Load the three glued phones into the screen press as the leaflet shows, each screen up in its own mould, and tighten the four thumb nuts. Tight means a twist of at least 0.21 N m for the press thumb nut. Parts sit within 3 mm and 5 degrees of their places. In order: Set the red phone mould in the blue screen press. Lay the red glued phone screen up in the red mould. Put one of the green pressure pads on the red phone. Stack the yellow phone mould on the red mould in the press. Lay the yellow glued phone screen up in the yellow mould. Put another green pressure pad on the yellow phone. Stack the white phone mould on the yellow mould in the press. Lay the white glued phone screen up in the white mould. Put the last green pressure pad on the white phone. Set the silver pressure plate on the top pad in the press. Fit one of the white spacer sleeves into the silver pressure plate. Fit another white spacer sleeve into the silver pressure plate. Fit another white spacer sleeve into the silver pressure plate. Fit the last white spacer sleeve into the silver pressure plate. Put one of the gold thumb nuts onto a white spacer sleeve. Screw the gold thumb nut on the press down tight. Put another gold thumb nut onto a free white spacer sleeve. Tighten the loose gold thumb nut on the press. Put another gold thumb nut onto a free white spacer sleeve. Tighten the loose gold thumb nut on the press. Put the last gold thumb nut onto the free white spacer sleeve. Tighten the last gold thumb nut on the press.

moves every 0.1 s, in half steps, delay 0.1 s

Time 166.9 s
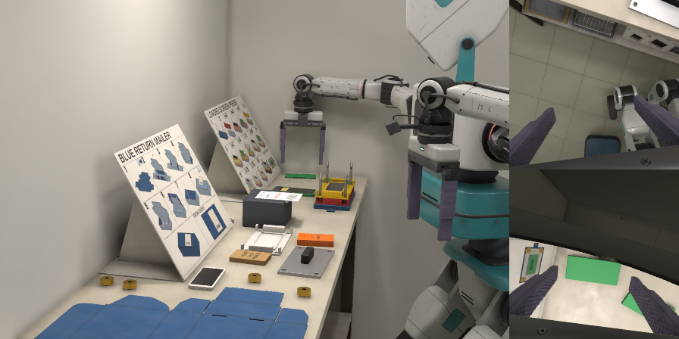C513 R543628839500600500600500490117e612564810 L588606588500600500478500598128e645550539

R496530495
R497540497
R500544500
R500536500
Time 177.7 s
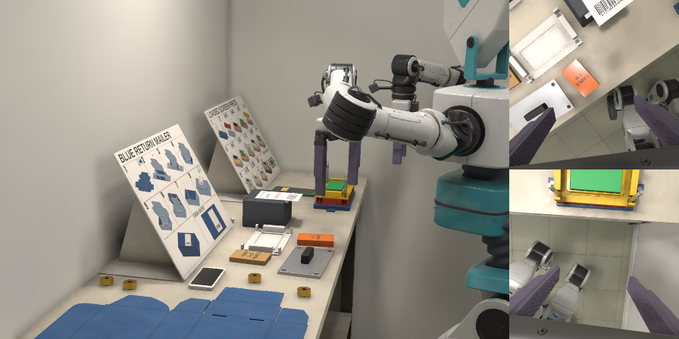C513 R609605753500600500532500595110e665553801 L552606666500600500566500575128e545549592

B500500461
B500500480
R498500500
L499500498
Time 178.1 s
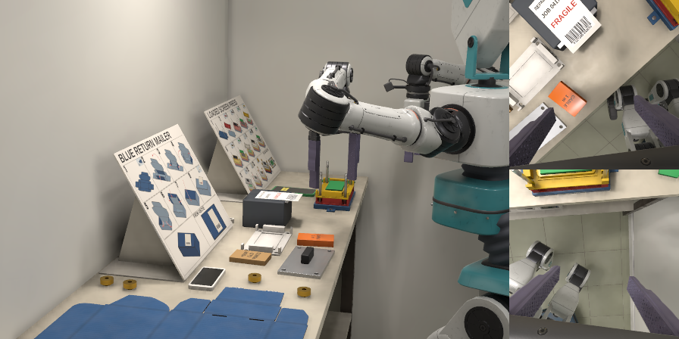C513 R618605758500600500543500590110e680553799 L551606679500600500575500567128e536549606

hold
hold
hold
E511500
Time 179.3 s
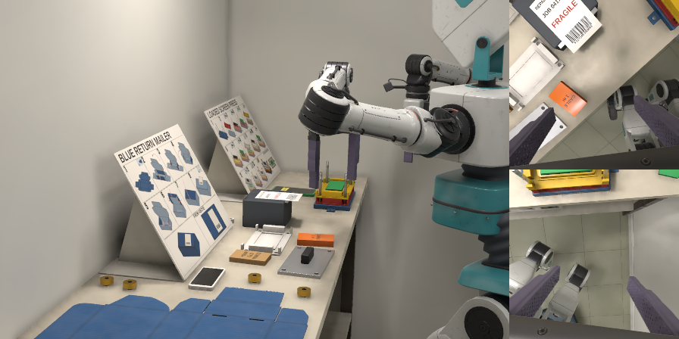C513 R618605758500600500543500590110e679553799 L551606678500600500575500567128e537550606

E555500
hold
hold
hold
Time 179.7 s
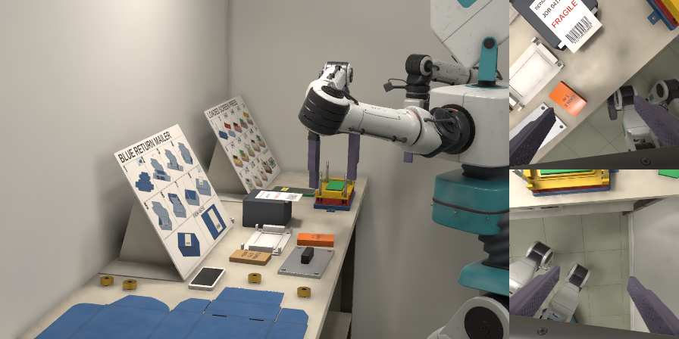C513 R618605758500600500543500590110e679553799 L551606678500600500575500567128e537550606

hold
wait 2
L478512491500514500478
L454526483500532500500
L429540474500548500500
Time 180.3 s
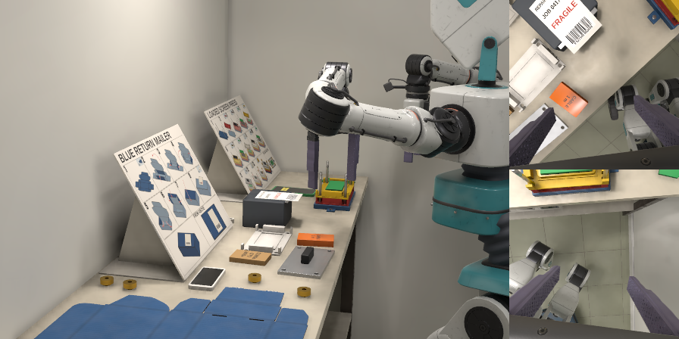C513 R618605758500600500543500590110e679553799 L550606678500600500577500563128e537551605

L414550467500558500500
L404554464500564500500
L402554463501566502500
L404554464499564504500
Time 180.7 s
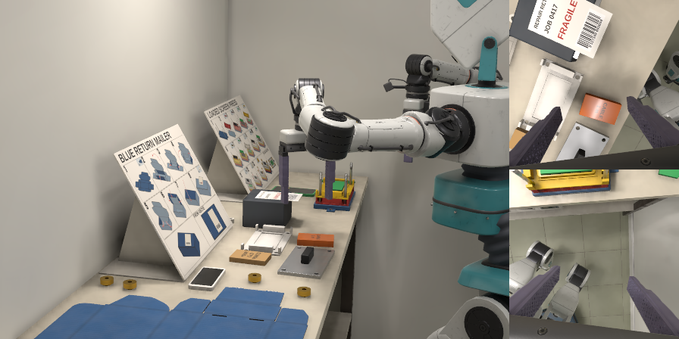C513 R618605758500600500543500590110e679553799 L532617671502600500596498527106e540563598

L411550466499560504500
L431538473499546503500
L454524484501532502500
L476510493501516502500
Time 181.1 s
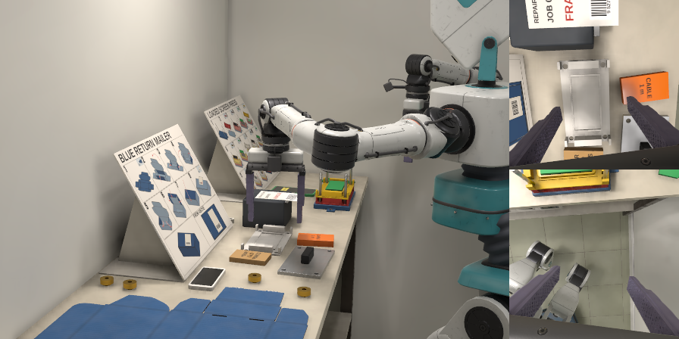C513 R618605758500600500543500590110e679553799 L515626665501600500599499488106e541567595

hold
L498500501
hold
L500502500
L500512500
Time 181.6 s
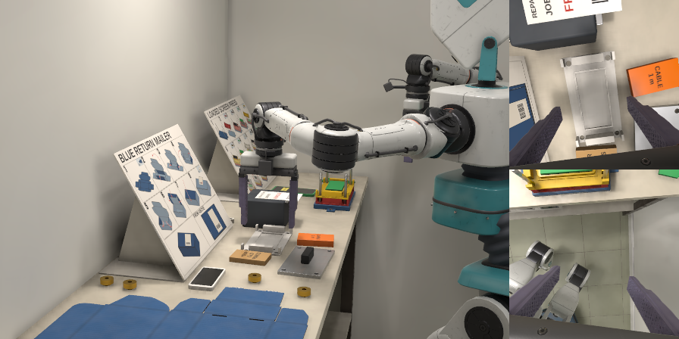C513 R618605758500600500543500590110e679553799 L511628663500600500598500478106e542567595

L501524502
L501536502
L500544500
L500536500
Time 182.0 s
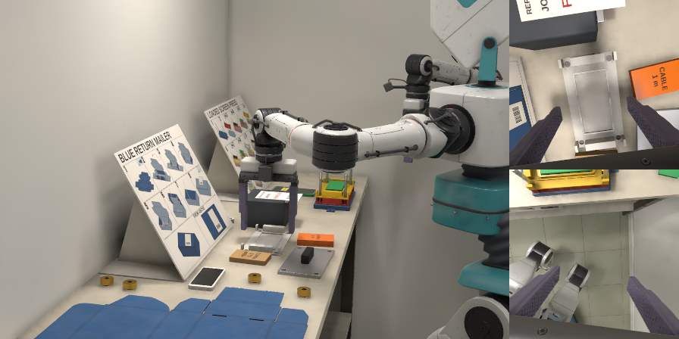C513 R618605758500600500543500590110e679553799 L511633664500600500598500478106e541567595

L500524500
L501512502
L500506500
L500502500
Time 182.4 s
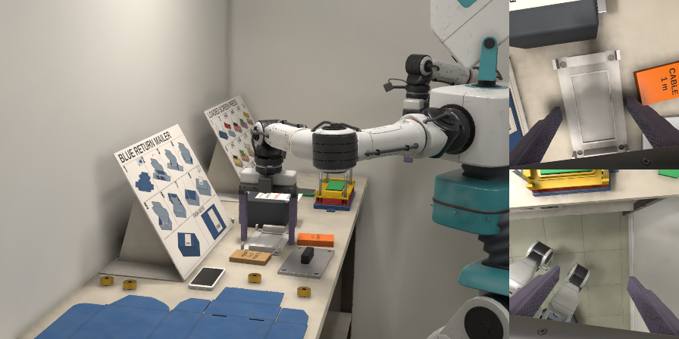C513 R618605758500600500543500590110e679553799 L511639664500600500598500478106e541567595

hold
L500500500500502500481
hold
L500500500500500500500
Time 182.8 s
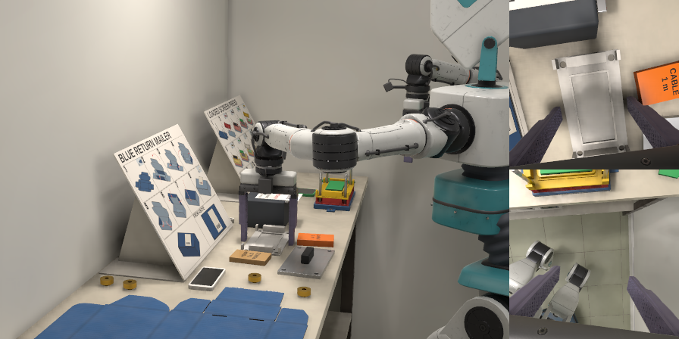C513 R618605758500600500543500590110e679553799 L511639664500600500598500478106e541567595

hold
hold
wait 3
L500472500
L500438500
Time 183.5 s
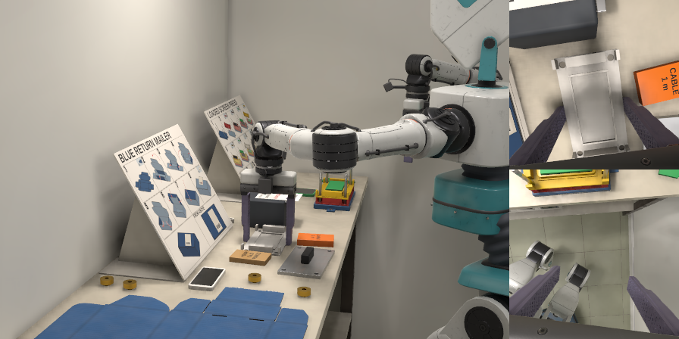C513 R618605758500600500543500590110e679553799 L511639664500600500597500478094e541567595

L500404500
L502388506
L518398532
L535420564
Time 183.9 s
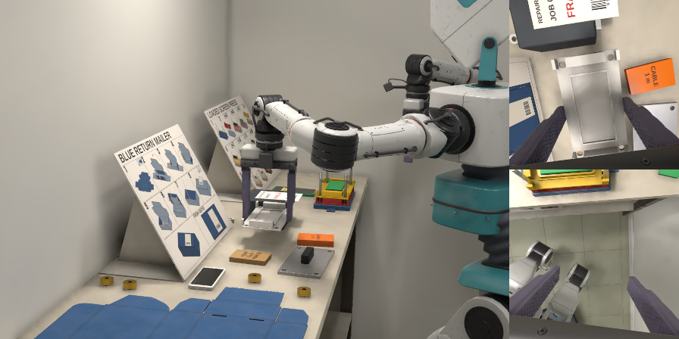C513 R618605758500600500543500590110e679553799 L511621664500600501597500478094e541566596

L548452593
L555478608
L559490613
L562492614
